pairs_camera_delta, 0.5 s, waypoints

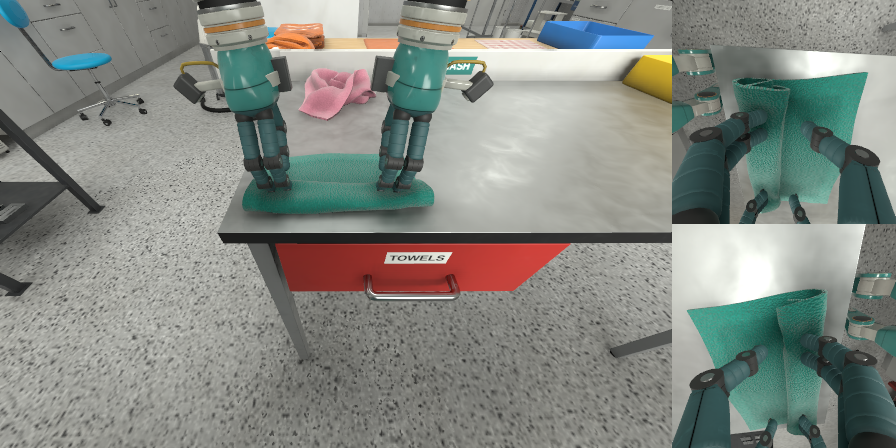R 75 -77 338, -10 72 69, 0 70 -72, 36, tips 0 -27 146, 12 26 147, -12 26 147. L -81 -77 339, 11 72 69, -1 -69 72, 36, tips 0 27 145, 12 -26 146, -12 -26 146. Base. Head 0 48. Camera 1036, 0 -67 -74

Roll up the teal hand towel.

R: position x=+0 y=-15 z=-19 rotation rx=+7.0 ry=-0.3 rz=-0.3 grip=+1 thumb thumb_x=+0 thumb_y=+0 thumb_z=+0 index index_x=+0 index_y=-1 index_z=+0 middle middle_x=+0 middle_y=+0 middle_z=+0 | L: position x=+0 y=-15 z=-19 rotation rx=+7.0 ry=+0.2 rz=+0.1 grip=+1 thumb thumb_x=+0 thumb_y=+0 thumb_z=-1 index index_x=+0 index_y=-1 index_z=+0 middle middle_x=+0 middle_y=+0 middle_z=+0 | head pan=-0.1 tilt=+0.0
